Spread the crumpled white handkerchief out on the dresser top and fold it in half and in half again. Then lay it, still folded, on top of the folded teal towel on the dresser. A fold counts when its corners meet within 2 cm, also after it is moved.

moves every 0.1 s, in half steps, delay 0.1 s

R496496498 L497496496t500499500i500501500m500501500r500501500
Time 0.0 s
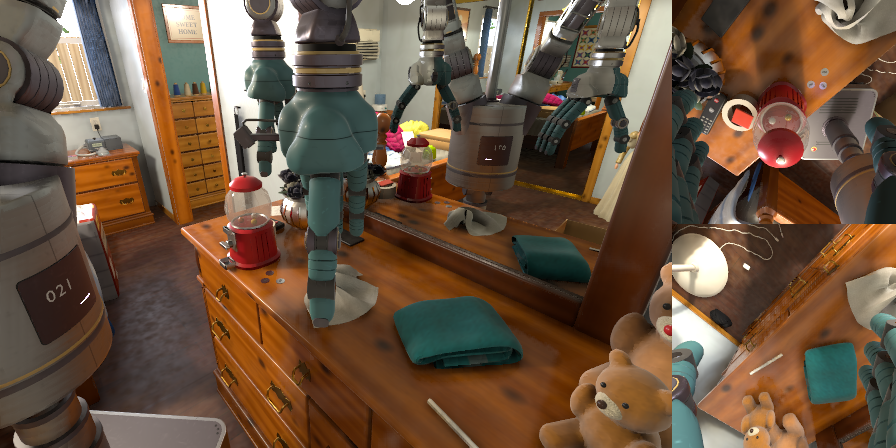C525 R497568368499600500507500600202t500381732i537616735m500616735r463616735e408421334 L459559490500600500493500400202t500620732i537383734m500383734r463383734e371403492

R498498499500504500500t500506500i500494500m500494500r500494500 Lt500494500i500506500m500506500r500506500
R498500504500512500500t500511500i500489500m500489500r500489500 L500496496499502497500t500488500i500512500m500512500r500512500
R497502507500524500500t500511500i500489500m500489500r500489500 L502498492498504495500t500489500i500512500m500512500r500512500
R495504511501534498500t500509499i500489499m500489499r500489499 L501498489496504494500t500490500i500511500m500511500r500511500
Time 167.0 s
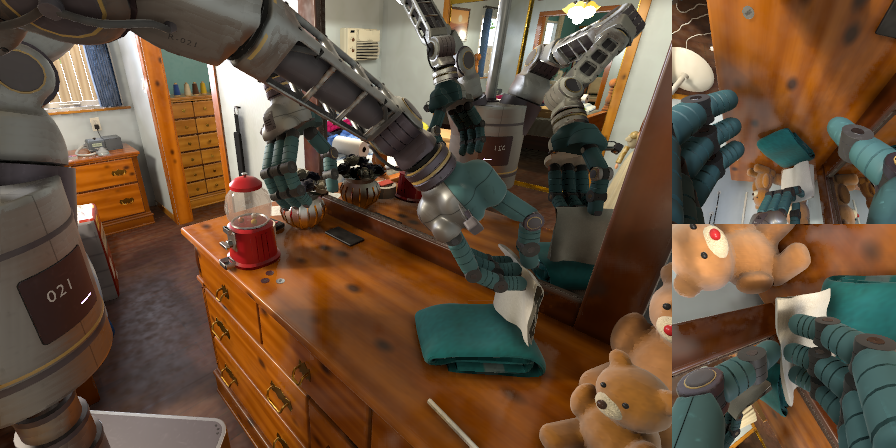C525 R583589397569572493429570507001t500482733i537518734m500511731r463518734e443479338 L485575463527594478563500578110t500570732i537433734m500432735r463433735e382424519

R498492499
hold
hold
hold
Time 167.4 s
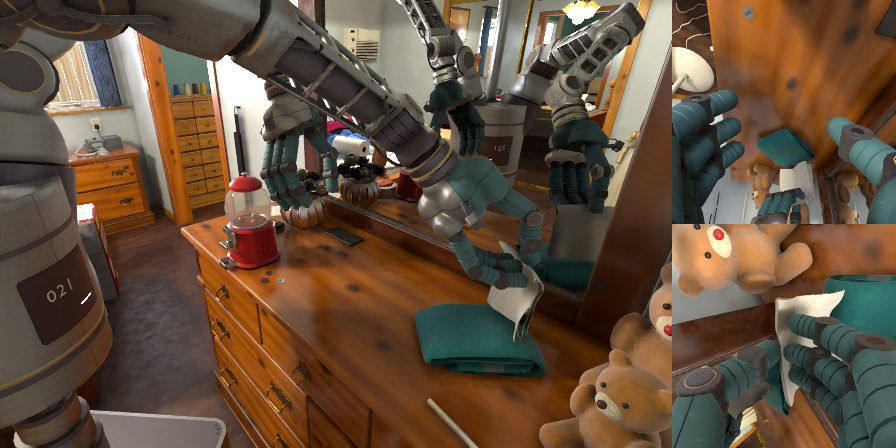C525 R583588397569572493429570507001t500482733i537518734m500511731r463518734e443479338 L485575463527594478563500578110t500570732i537433734m500432735r463433735e382424519

hold
hold
hold
hold
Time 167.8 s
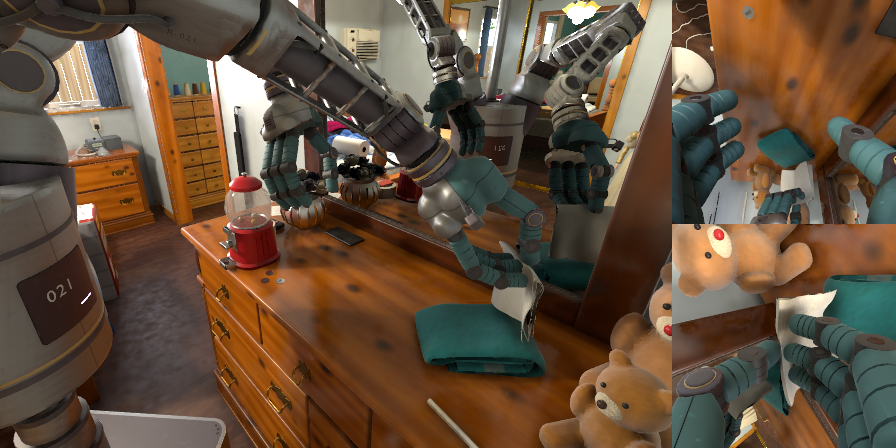C525 R583588397569572493429570507001t500482733i537518734m500511731r463518734e443479338 L485575463527594478563500578110t500570732i537433734m500432735r463433735e382424519

hold
hold
hold
hold
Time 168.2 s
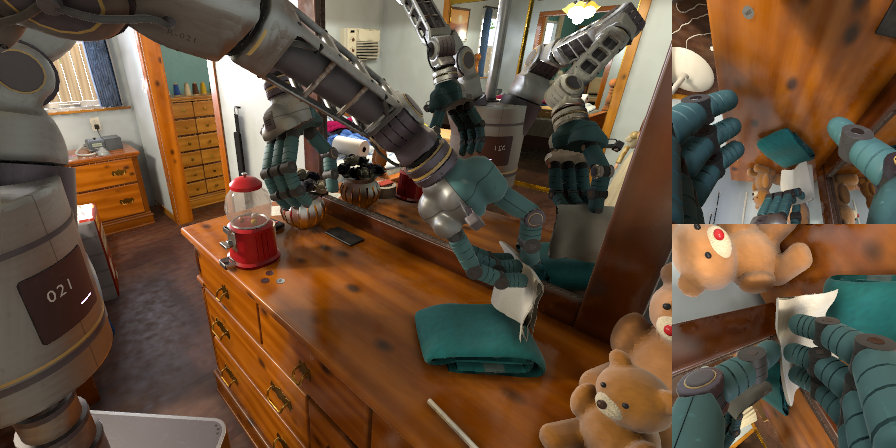C525 R583588397569572493429570507001t500482733i537518734m500511731r463518734e443479338 L485575463527594478563500578110t500570732i537433734m500432735r463433735e382424519

hold
hold
hold
hold
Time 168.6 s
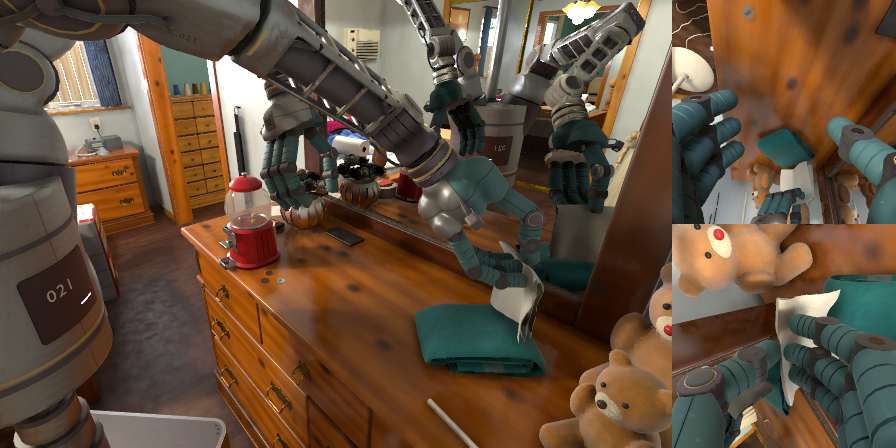C525 R583588397569572493429570507001t500482733i537518734m500511731r463518734e443479338 L485575463527594478563500578110t500570732i537433734m500432735r463433735e382424519

hold
hold
hold
R505496494
R512498493
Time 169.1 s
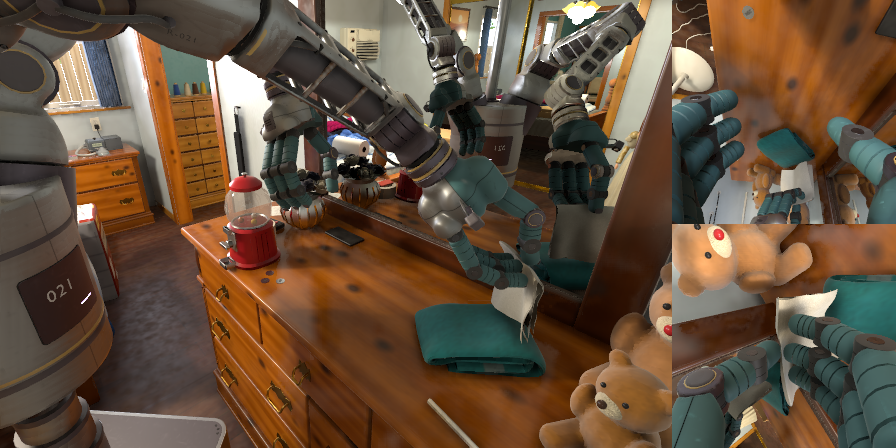C525 R584588397569572493429570507001t500482733i537518734m500511731r463518734e443479338 L485575463527594478563500578110t500570732i537433734m500432735r463433735e382424519

R517502492
R516506494
R509506495
R498508499
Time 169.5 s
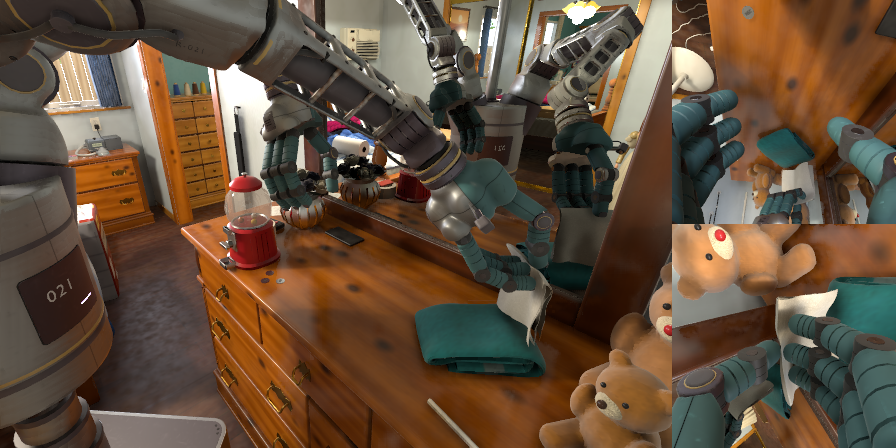C525 R587589396569572493428569507001t500482733i537518734m500511731r463518734e444482340 L485575463527594478563500578110t500570732i537433734m500432735r463433735e382424519

R489506499
R479506501
R471504500
R467504500
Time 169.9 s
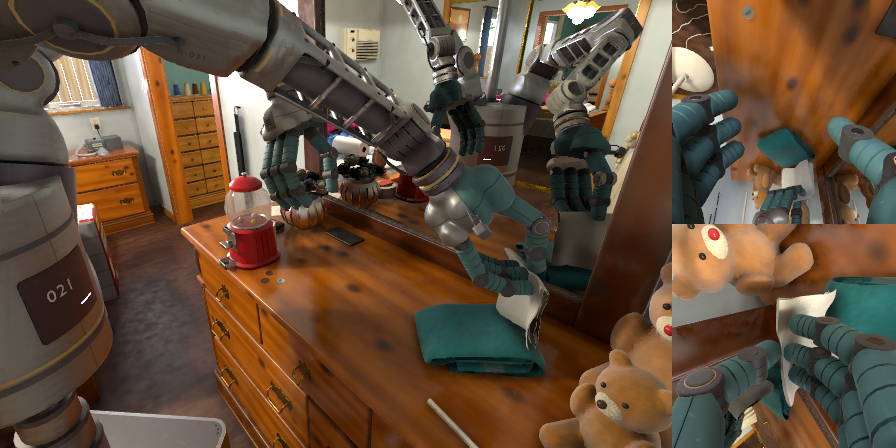C525 R586592397570572493429570507001t500482733i537518734m500511731r463518734e444482339 L485575463527594478563500578110t500570732i537433734m500432735r463433735e382424519

R464506501
R463508503
R463510503
R463514503
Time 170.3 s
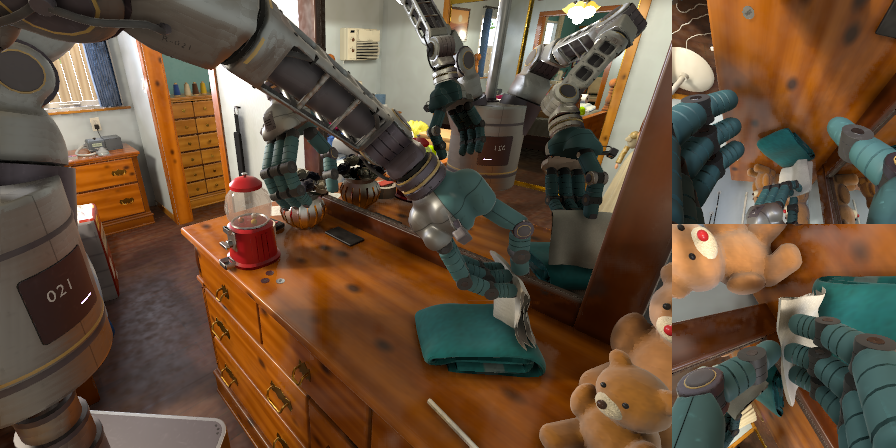C525 R579594397570571493429570507001t500482733i537518734m500511731r463518734e443479337 L485575463527594478563500578110t500570732i537433734m500432735r463433735e382424519

R466516502
R469518501
R473518501
R478514501
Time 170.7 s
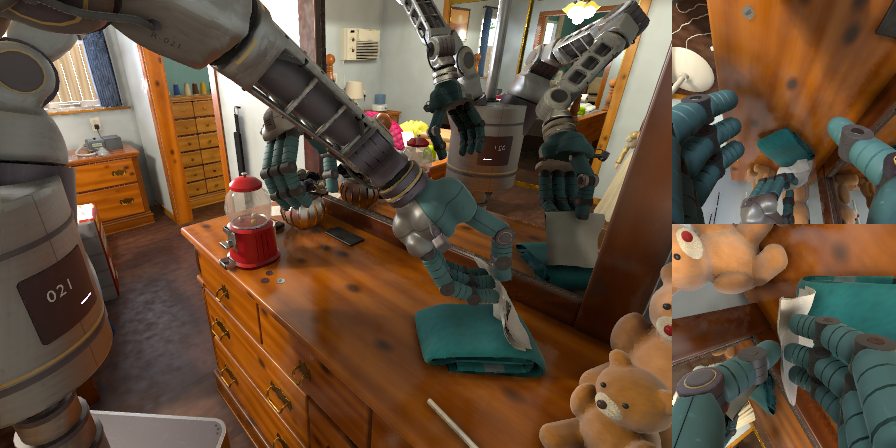C525 R572598398570571493429570507001t500482733i537518734m500511731r463518734e442478335 L485575463527594478563500578110t500570732i537433734m500432735r463433735e382424519

R487506499
hold
hold
hold
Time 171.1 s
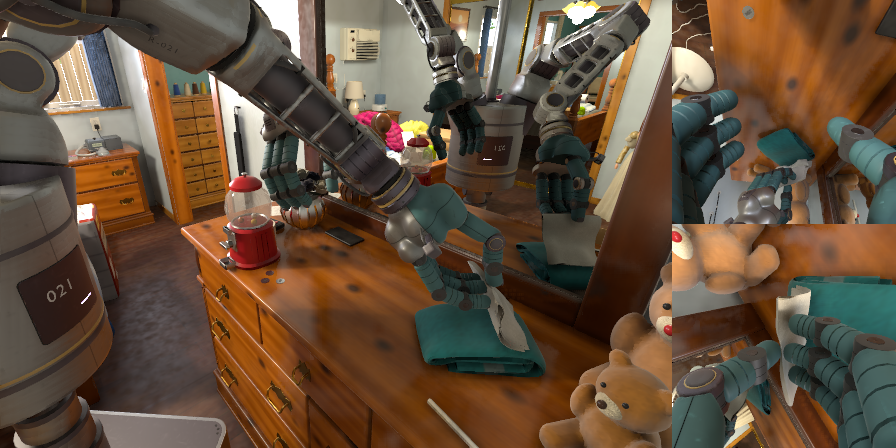C525 R569600398570571493429570507001t500482733i537518734m500511731r463518734e442478335 L485575463527594478563500578110t500570732i537433734m500432735r463433735e382424519

hold
hold
R505484498
R512470497
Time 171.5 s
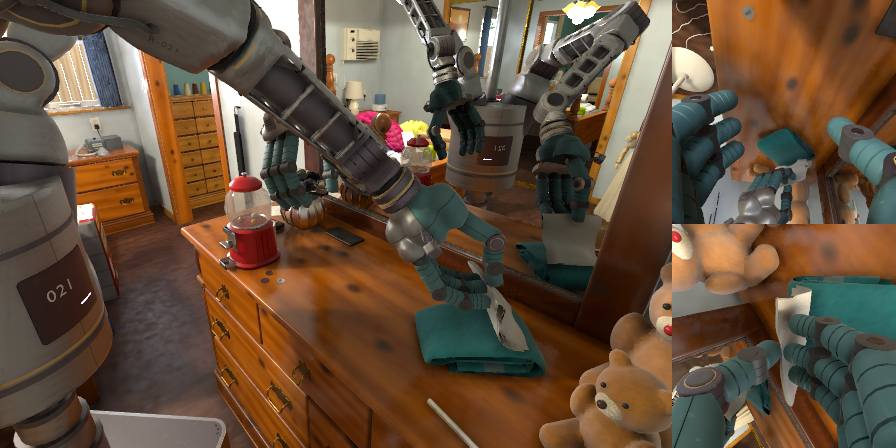C525 R570600398570571493429570507001t500482733i537518734m500511731r463518734e442478335 L485575463527594478563500578110t500570732i537433734m500432735r463433735e382424519

R520456496
R527448495
R537448493
R541456493
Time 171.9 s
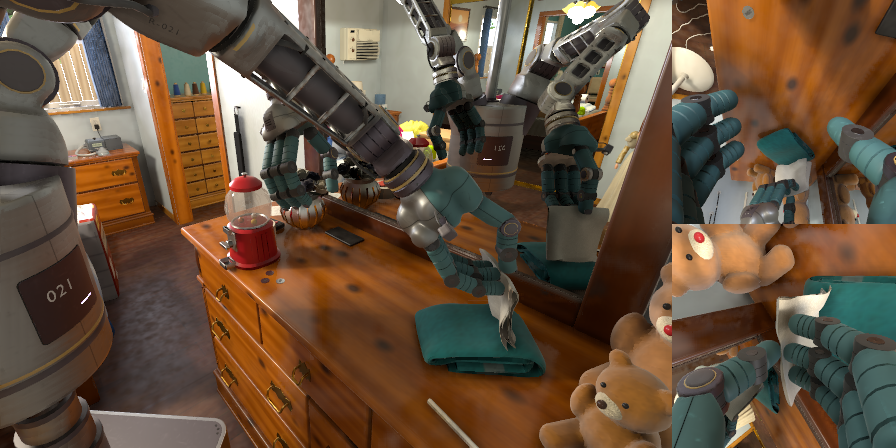C525 R575591398569572493429570507001t500482733i537518734m500511731r463518734e442475335 L485575463527594478563500578110t500570732i537433734m500432735r463433735e382424519

R548470492
R555480491
R558490490500500496500
R555494491
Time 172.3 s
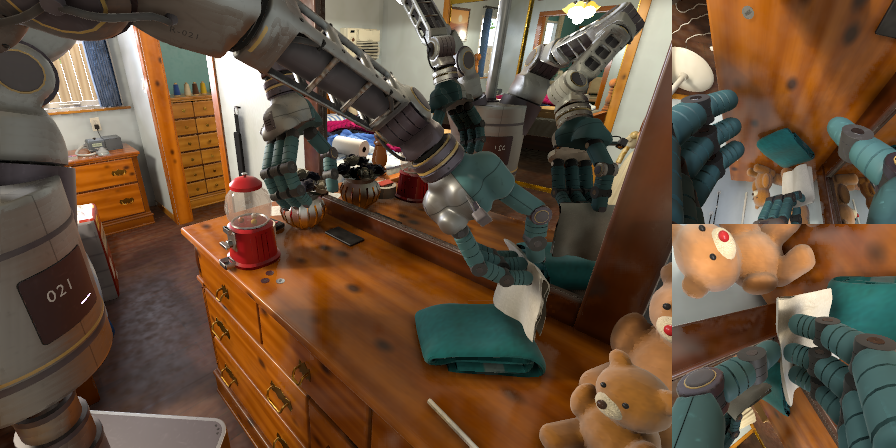C525 R588586396569573493428569507001t500482733i537518734m500511731r463518734e444481340 L485575463527594478563500578110t500570732i537433734m500432735r463433735e382424519

R550496492501500494500
R544496492
R537500493499500493500
R529502494
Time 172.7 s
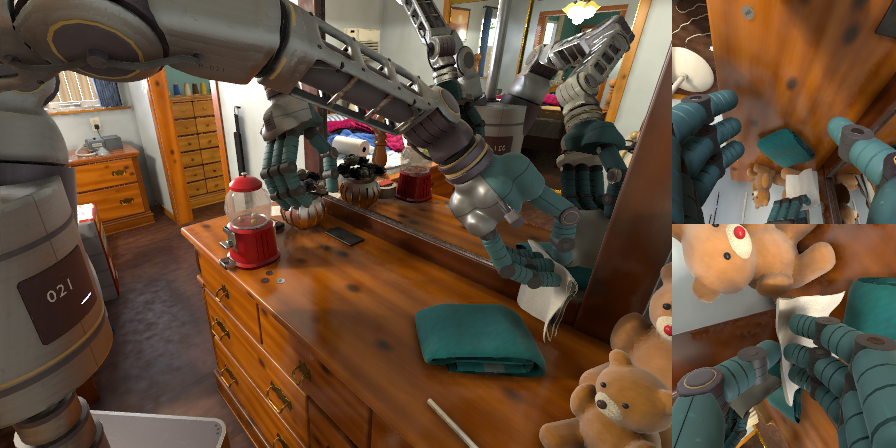C525 R599586395569572493429570507001t500482733i537518734m500511731r463518734e446490346 L485575463527594478563500578110t500570732i537433734m500432735r463433735e382424519

R521510497
R513518495501500494500
R504524495
R497528496
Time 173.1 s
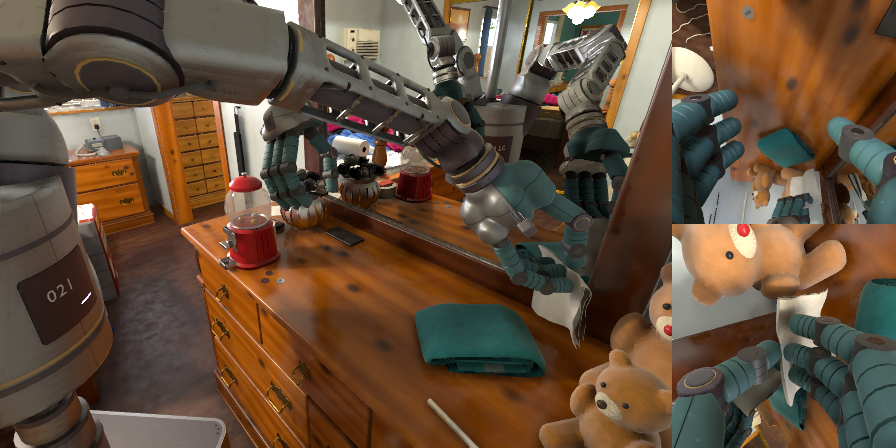C525 R603590395571570493430571507001t500482733i537518734m500511731r463518734e446494348 L485575463527594478563500578110t500570732i537433734m500432735r463433735e382424519

R496526500
R496522498
R495512497
R495502497
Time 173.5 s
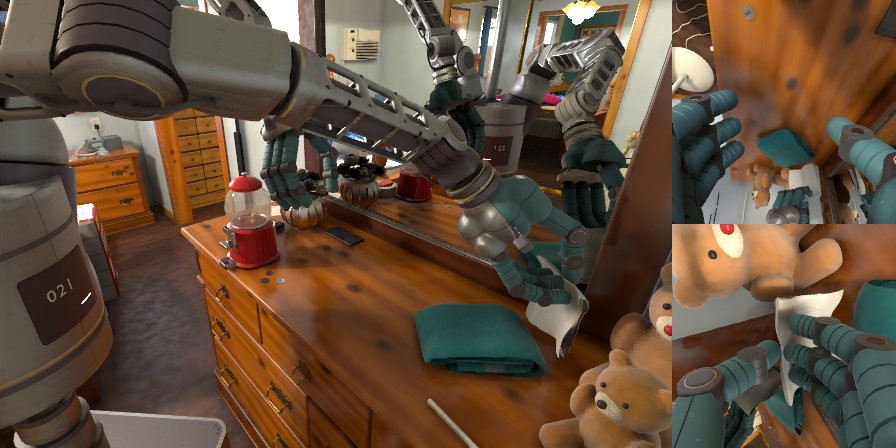C525 R603596395572569493431572507001t500482733i537518734m500511731r463518734e447498349 L485575463527594478563500578110t500570732i537433734m500432735r463433735e382424519

R496494498500500500500
R496494498
hold
hold
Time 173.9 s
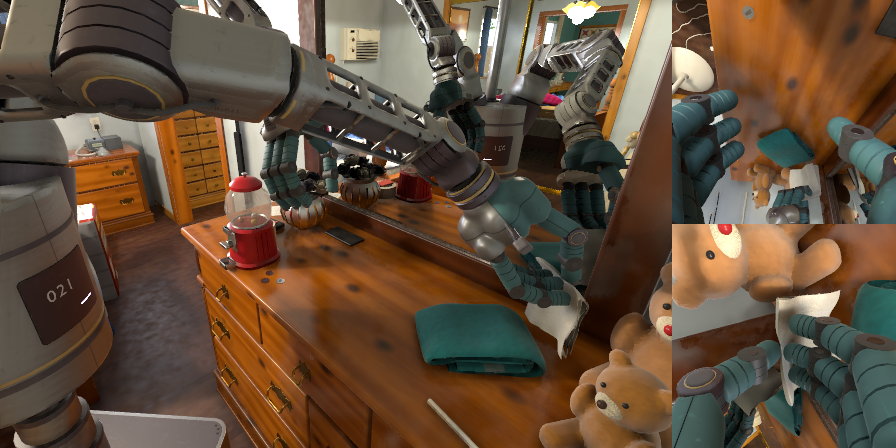C525 R603596395572569493431572507001t500482733i537518734m500511731r463518734e447498349 L485575463527594478563500578110t500570732i537433734m500432735r463433735e382424519

hold
hold
hold
hold
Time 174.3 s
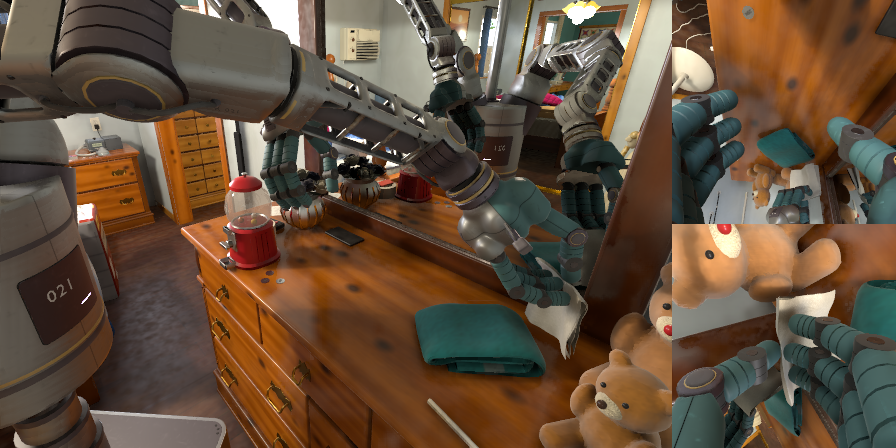C525 R603596395572569493431572507001t500482733i537518734m500511731r463518734e447498349 L485575463527594478563500578110t500570732i537433734m500432735r463433735e382424519

hold
hold
hold
hold
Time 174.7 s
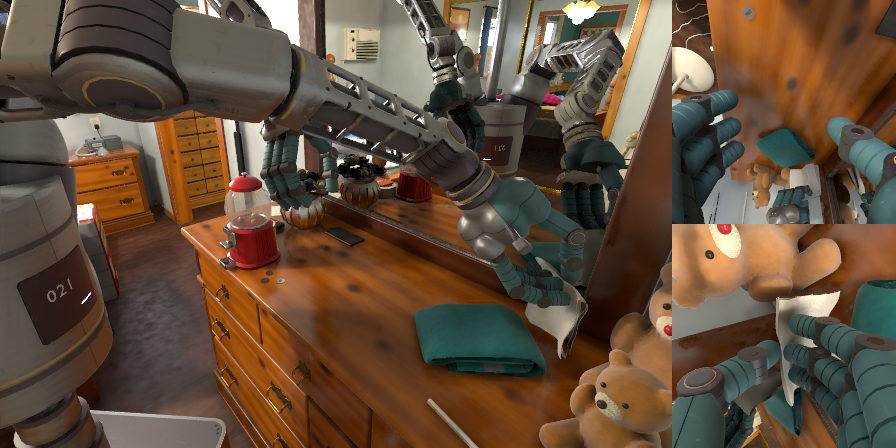C525 R603596395572569493431572507001t500482733i537518734m500511731r463518734e447498349 L485575463527594478563500578110t500570732i537433734m500432735r463433735e382424519

hold
hold
hold
hold
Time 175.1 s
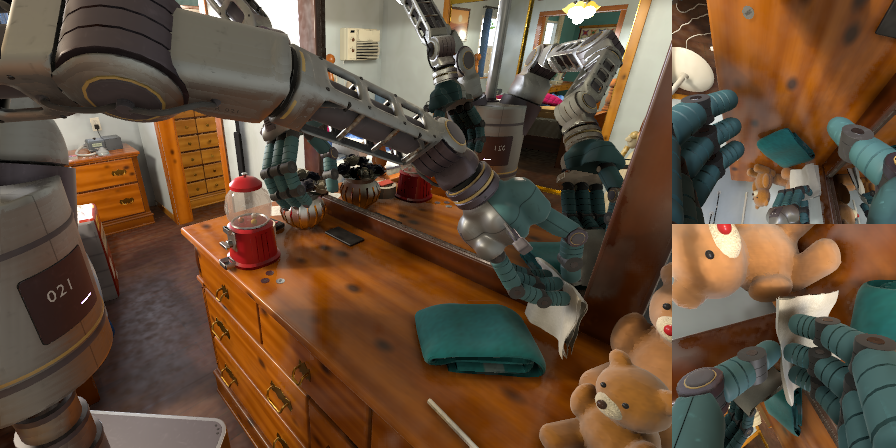C525 R603596395572569493431572507001t500482733i537518734m500511731r463518734e447498349 L485575463527594478563500578110t500570732i537433734m500432735r463433735e382424519

hold
R487504499
R478512501
R469514501
R462510500
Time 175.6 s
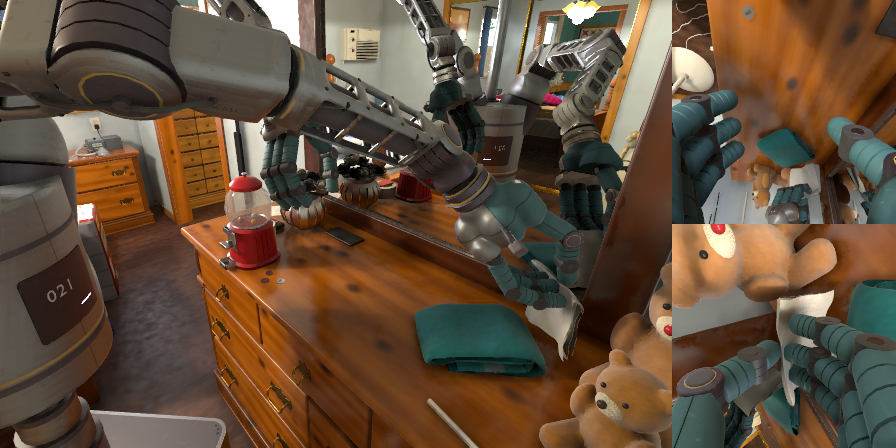C525 R601598395572569493431572507001t500482733i537518734m500511731r463518734e447497348 L485575463527594478563500578110t500570732i537433734m500432735r463433735e382424519

R457506502
R454506503
R452506504
R452508504
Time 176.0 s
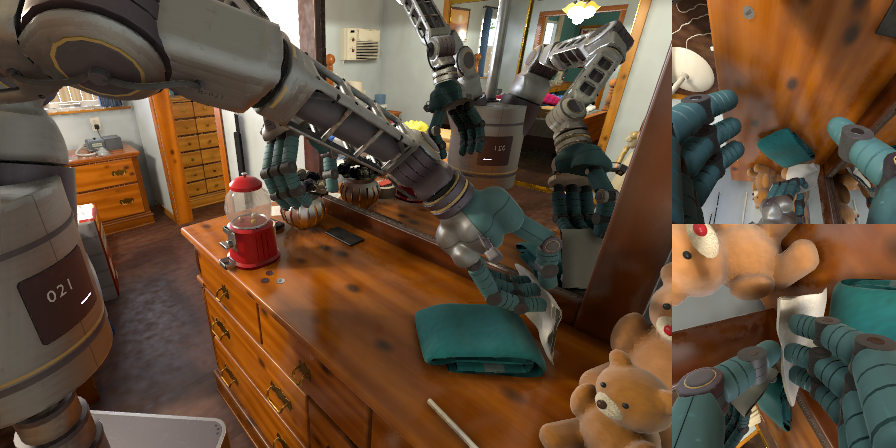C525 R591601396572569493432573507001t500482733i537518734m500511731r463518734e446489343 L485575463527594478563500578110t500570732i537433734m500432735r463433735e382424519

R454508505
R453512502500500504500
R453512502
R453512502
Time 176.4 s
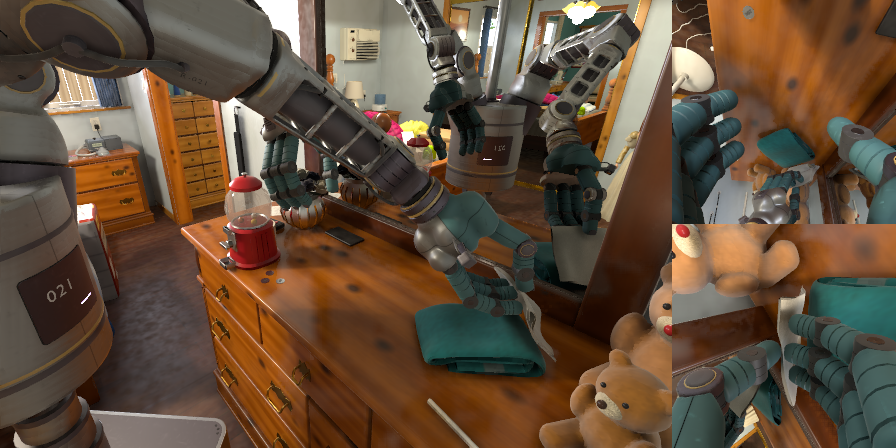C525 R583603397572569493431572507001t500482733i537518734m500511731r463518734e445486340 L485575463527594478563500578110t500570732i537433734m500432735r463433735e382424519

R452516504
R455514501
R457514502500500504500
R460516501
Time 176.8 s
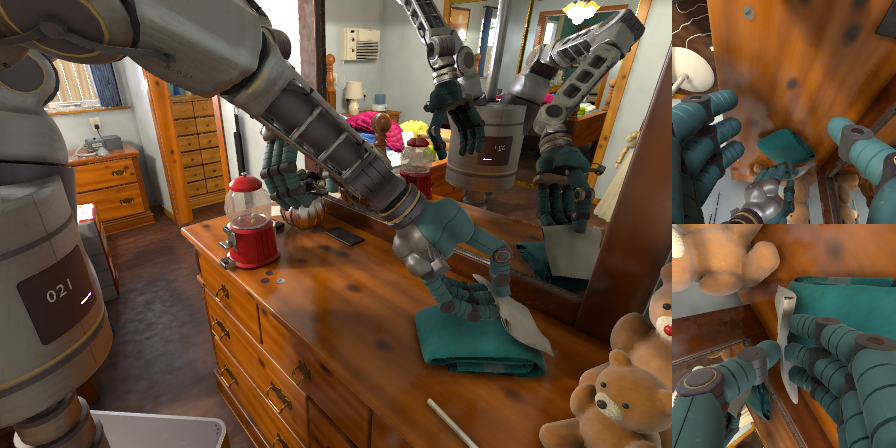C525 R573607398572569494431572507001t500482733i537518734m500511731r463518734e444483337 L485575463527594478563500578110t500570732i537433734m500432735r463433735e382424519

R462518502
R463518503
R465518504
R464518501
